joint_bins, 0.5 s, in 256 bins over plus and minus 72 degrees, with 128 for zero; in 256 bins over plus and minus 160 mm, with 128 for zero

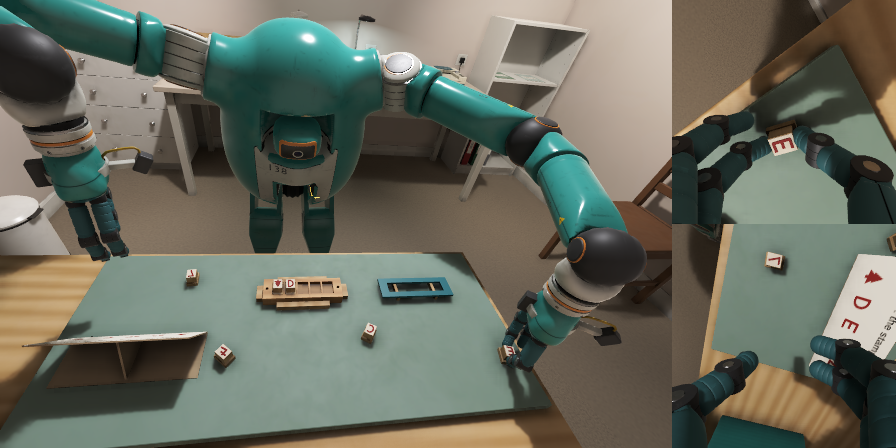R joints 127 89 -101 118 107 -79 30, 433 -287 167, 0 0 -100, 94 35 0, 42, tips 0 -30 146, 12 30 146, -12 29 147. L joints 86 64 -62 69 -95 86 -16, 600 357 40, 0 1 -100, 77 -63 0, 23, tips 0 16 146, 12 -32 146, -12 -16 148. Torso joints 424. Base. Camera 810 -34 504, -76 17 -63, 14 99 11

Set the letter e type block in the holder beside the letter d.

128 128 128 128 128 128 128 86 128 128 128 128 128 128 128 128 128 129 129 128 129 128 130 128 15 128 127 127 128 128 128 128 130 127 128 128 128 128
